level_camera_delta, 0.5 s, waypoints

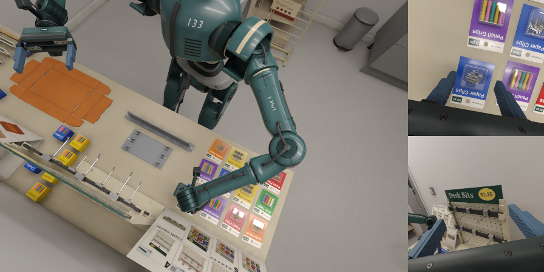R -379 467 389, 17 -1 -98, -98 -1 -17, 110. L 32 827 117, 10 97 20, 89 0 -45, 67. Base. Camera 878, 8 91 40, 100 -9 0

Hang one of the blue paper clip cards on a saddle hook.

R500500500 L495534497499502498491 B500500500
